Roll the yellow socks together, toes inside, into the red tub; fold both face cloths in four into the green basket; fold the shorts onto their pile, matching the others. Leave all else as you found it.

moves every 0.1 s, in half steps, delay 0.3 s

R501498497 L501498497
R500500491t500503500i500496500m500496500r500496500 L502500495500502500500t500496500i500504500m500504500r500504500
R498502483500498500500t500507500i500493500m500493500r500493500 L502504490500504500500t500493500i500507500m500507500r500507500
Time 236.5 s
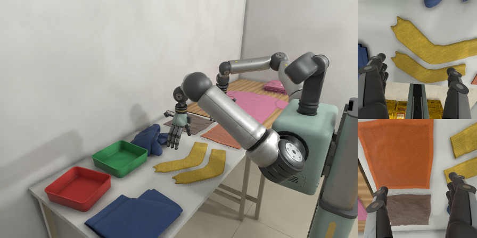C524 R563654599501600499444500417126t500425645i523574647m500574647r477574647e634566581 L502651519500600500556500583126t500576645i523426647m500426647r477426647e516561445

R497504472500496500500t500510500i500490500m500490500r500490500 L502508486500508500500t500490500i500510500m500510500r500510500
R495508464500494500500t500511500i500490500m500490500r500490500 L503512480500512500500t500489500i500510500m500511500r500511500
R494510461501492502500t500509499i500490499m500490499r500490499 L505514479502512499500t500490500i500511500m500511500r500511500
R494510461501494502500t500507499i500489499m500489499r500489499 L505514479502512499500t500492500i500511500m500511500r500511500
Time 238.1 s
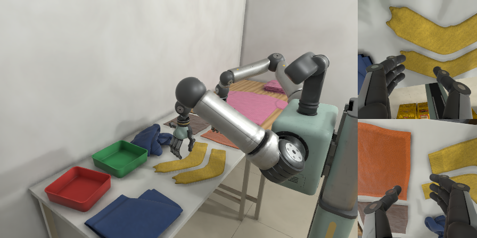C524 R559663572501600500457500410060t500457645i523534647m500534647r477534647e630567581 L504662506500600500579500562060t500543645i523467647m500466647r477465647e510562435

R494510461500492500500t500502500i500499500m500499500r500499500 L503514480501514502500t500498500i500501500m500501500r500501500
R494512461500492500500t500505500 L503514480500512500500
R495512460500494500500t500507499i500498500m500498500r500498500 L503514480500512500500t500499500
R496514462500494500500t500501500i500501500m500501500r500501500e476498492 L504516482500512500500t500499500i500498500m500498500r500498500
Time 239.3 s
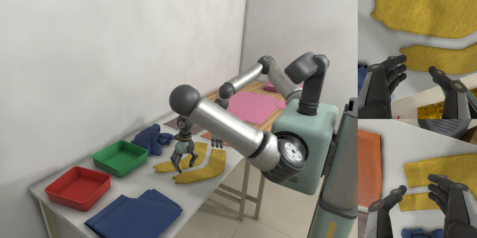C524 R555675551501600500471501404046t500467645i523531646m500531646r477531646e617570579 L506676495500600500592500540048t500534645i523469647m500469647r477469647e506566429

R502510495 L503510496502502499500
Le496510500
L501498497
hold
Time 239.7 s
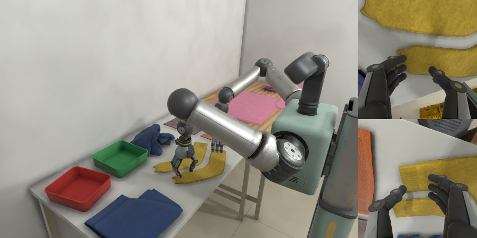C524 R555681549500600500473500404046t500467645i523531646m500531646r477531646e614574579 L506681495500600500593500537048t500534645i523469647m500469647r477469647e504570429

hold
hold
hold
L504498498
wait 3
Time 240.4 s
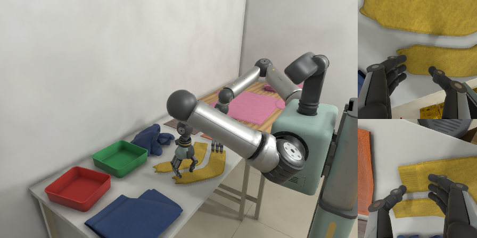C524 R555681549500600500473500404046t500467645i523531646m500531646r477531646e614574579 L506681494500600500593500537048t500534645i523469647m500469647r477469647e504571429

R501506497 L501504497
R501512497 L501512497
R502516499 L502516499
R502516499e489504496 L500516500
R502516499 L502514499
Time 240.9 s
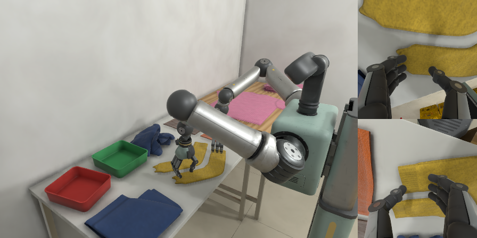C524 R555681549500600500473500404046t500467645i523531646m500531646r477531646e614575580 L506681494500600500593500537048t500534645i523469647m500469647r477469647e504571429

R502514499 L501512497
L501508497
hold
hold
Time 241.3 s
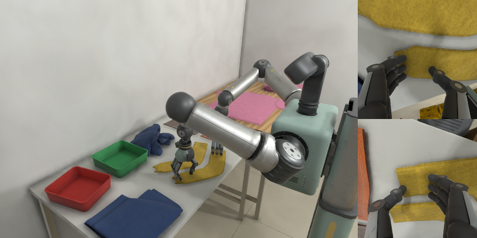C524 R555686549500600500473500404046t500467645i523531646m500531646r477531646e612576580 L506686494500600500593500537048t500534645i523469647m500469647r477469647e503573430

hold
R501502497 L502502499
R501506497 L502506499
hold
hold
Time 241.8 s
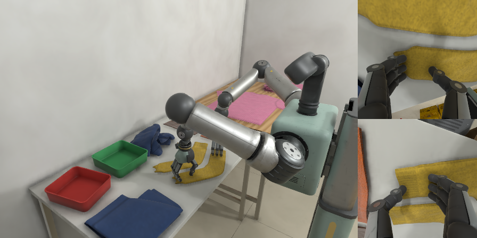C524 R555686549500600500473500404046t500467645i523531646m500531646r477531646e612576580 L506686494500600500593500537048t500534645i523469647m500469647r477469647e502574430

R502498499
hold
R502500499
R500502500 L501502497
R500504500 L501504497
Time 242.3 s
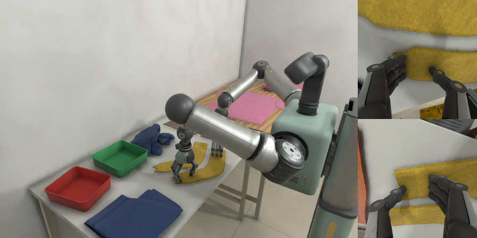C524 R555687549500600500473500404046t500467645i523531646m500531646r477531646e612577580 L506687494500600500593500537048t500534645i523469647m500469647r477469647e502574431

R501502497 L502504499
hold
hold
hold
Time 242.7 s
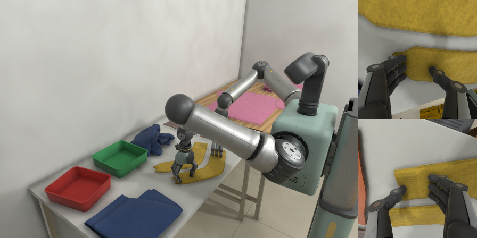C524 R555688549500600500473500404046t500467645i523531646m500531646r477531646e611578580 L506688494500600500593500537047t500534645i523469647m500469647r477469647e502575431

R502502499 L502500499
R502504499 L502502499
hold
Ri500501501 L501502497
Lt500499500
R502504499502498499500
Rm500501501
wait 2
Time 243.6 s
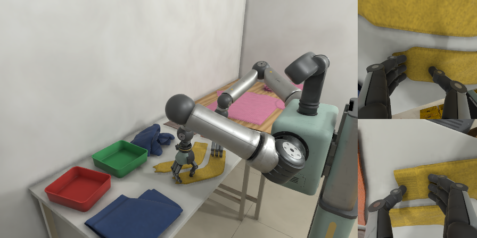C524 R555688549500600500473500404046t500467645i523531646m500531646r477531646e611578580 L506688494500600500593500537047t500533645i523469647m500469647r477469647e502575431

Rt500502500i500499500m500499500r500499500 Lt500498500i500502500m500502500r500502500
Rt500505500i500495500m500495500r500496500 Lt500495500i500505500m500505500r500505500
hold
Rt500505500m500495500r500495500 L502502499t500495500i500505500m500505500r500505500
Rt500505500i500495500m500495500r500496500 Lt500495500i500505500m500505500r500505500
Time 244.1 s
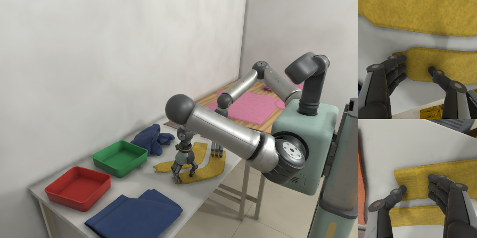C524 R555688549500600500474500404044t500468645i523530646m500530647r477530646e611578580 L506688494500600500593500537045t500532645i523470647m500470647r477470647e502575431

Rt500505500i500495500m500495500r500496500 Lt500495500i500505500m500505500r500505500
Rt500505500m500495500r500496500 Lt500495500i500505500m500505500r500505500
Rt500505500i500496500m500495500r500496500 Lt500495500i500505500m500505500r500505500
Rt500505500i500496500m500495500r500496500 Lt500495500i500505500m500505500r500505500
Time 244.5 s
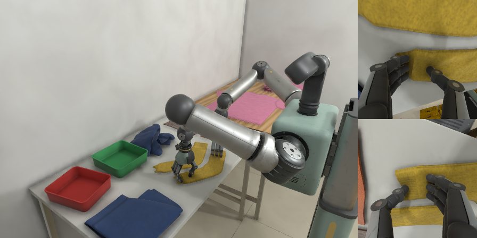C524 R555688549500600500474500404034t500473645i523525646m500525646r477525646e611578580 L506688494500600500593500537034t500527645i523476646m500476647r477476646e502575431

Rt500505500i500496500r500496500 Lt500495500i500505500m500505500r500505500
Rt500505500i500496500m500496500r500496500 Lt500495500i500505500m500505500r500505500
Rt500505500i500496500m500496500r500496500 Lt500495500i500505500m500505500r500504500
Rt500504500i500496500m500496500r500496500 Lt500495500i500505500m500505500r500505500
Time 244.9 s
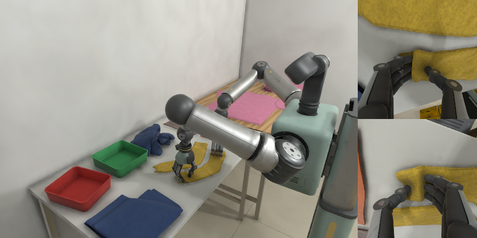C524 R555688549500600500474500404025t500478645i523522646m500521646r477521646e611578580 L507688495500600500593500537026t500524645i523481646m500480646r477480646e502575431

Rt500504500i500496500m500496500r500496500 Lt500495500i500505500m500505500r500504500
Rt500504500i500496500m500495500r500496500 Lt500494500i500505500m500505500r500504500
Rt500504500i500496500r500496500 Lt500494500i500505500m500505500r500505500
Rt500504500i500496500m500495500r500495500 Lt500494499i500505500m500505500
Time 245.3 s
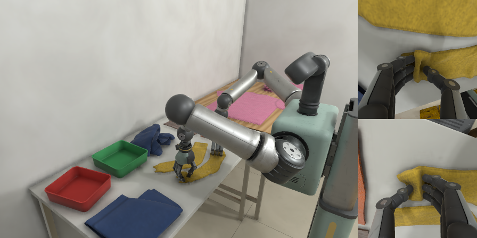C524 R555688549500600500474500404016t500483645i523518646m500517646r477517646e611578580 L507688495500600501593499537016t500520645i523487647m500487647r477486646e502575431

Rt500504500i500496500m500495500r500495500 Lt500498499i500505500m500505500r500505500
Rt500504500i500496500m500495500r500495500 Li500505500m500505500r500505500
Rt500504500i500496500m500495500r500495500 Li500505500m500505500r500505500
Rt500504500i500496500m500494500r500495500 Li500505500m500505500r500505500
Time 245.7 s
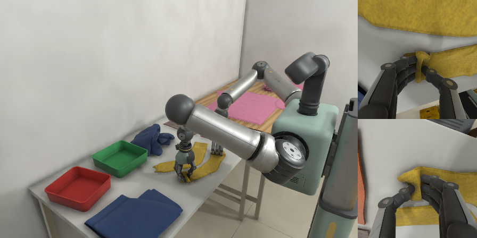C524 R555688549500600500474500404010t500486645i523516646m500514647r477514647e611578580 L507688495501600501593499537008t500517646i523492647m500491647r477490646e502575431

Rt500504500i500495500m500494500r500494500 Lt500499500i500505500m500505500r500505500
Rt500504500i500495500m500494499r500494499 Lr500505500
Rt500505500i500495500m500499499r500494499 Lt500494498i500502499m500503499r500502499
Ri500495500r500494500 Lt500484493i500507496m500508496r500506496
